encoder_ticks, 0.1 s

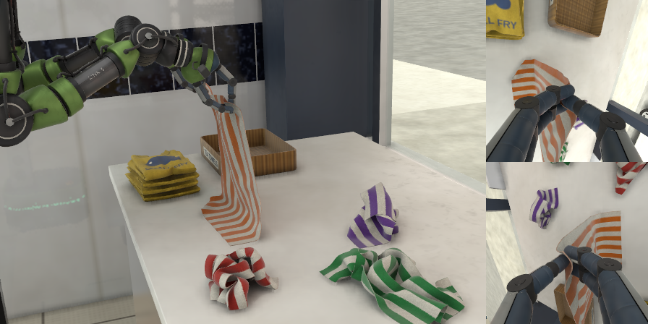R joints -21 -13 126 -32 -47 -151, 524 -132 337, 53 -4 -85, -85 2 -53, 0, tips 0 -5 146, 12 5 148, -12 4 147. L joints -22 -13 126 -33 -48 -149, 522 131 337, 53 5 -85, 85 4 53, 0, tips 0 2 144, 12 1 146, -12 -4 148. Torso joints 841. Base. Camera 143 -1486 644, 28 91 -30, 95 -30 -5
1811,1901,3482,1687,1515,331,0,0,-5,146,12,5,148,-12,4,147,1803,1903,3483,1668,1497,352,0,0,2,144,12,1,146,-12,-4,148,841,0,0,2048

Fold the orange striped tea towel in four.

1765,1851,3564,1635,1468,354,0,0,20,130,12,-19,136,-12,-15,136,1751,1855,3563,1610,1448,374,0,0,-19,130,12,18,136,-12,19,136,841,0,0,2048
